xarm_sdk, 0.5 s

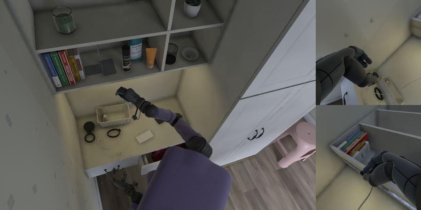R 550 -315 683, 87 -14 -47, 46 -6 88, 0, tips 18 36 104, 26 50 106, 7 50 106. L 400 -27 342, 54 -82 -21, -84 -55 0, 36, tips 17 -15 106, 26 -66 107, 7 -66 107. Camera 118 291 1688, 18 -53 -83, -89 -44 9
right.set_servo_cartesian([549.7, -314.9, 683.1, 118.0, 0.4, 81.3])
right.set_gripper_position(0)
right.move_thumb(17.9, 35.6, 103.8)
right.move_index(26.3, 49.5, 105.5)
right.move_middle(7.2, 49.6, 105.6)
left.set_servo_cartesian([400.1, -26.6, 341.7, 179.1, -77.9, -55.7])
left.set_gripper_position(368)
left.move_thumb(16.9, -14.6, 105.7)
left.move_index(26.3, -66.0, 106.8)
left.move_middle(7.2, -66.0, 106.8)

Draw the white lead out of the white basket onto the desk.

right.set_servo_cartesian([534.8, -375.6, 585.9, 126.0, 0.3, 73.2])
right.move_thumb(19.3, 53.1, 95.5)
right.move_index(26.3, 37.4, 98.8)
right.move_middle(7.2, 44.4, 102.9)
left.set_servo_cartesian([400.2, -26.5, 342.0, 179.0, -77.9, -55.6])
left.set_gripper_position(367)
left.move_thumb(17.1, -14.9, 105.4)
left.move_index(26.3, -66.5, 106.8)
left.move_middle(7.2, -66.2, 106.2)
